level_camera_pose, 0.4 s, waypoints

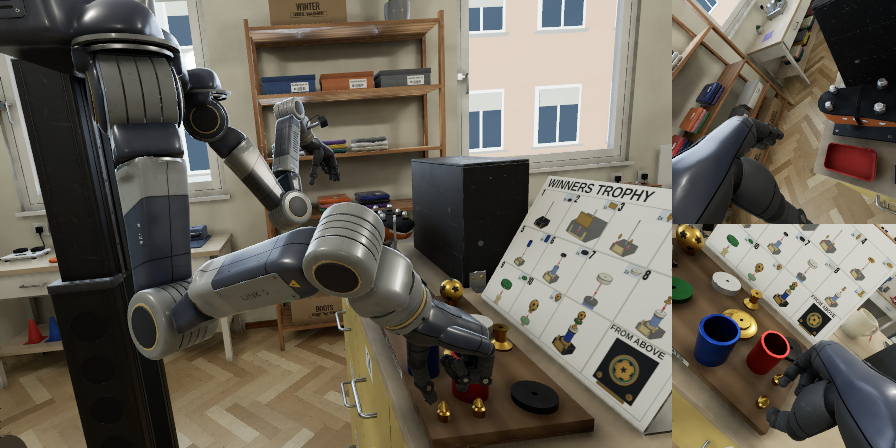R 112 293 406, 3 100 9, 95 -6 30, 15, tips 15 25 125, 16 68 126, 6 43 74, -10 40 66, -21 39 60. L -43 100 1201, 0 100 0, -64 0 -77, 96, tips 15 12 123, 21 -106 124, 4 -106 125, -13 -107 122, -28 -104 102. Base. Camera 361, -1 20 98, 100 7 0
R528573351503600509595494530015t500500500i500500500m500500500r500500500l500500500 L489525550500600500436500423096t500500500i500500500m500500500r500500500l500500500 B500500500

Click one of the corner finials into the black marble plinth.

R527577353503600509595494530016t500499500m500500499r499500500l500499500
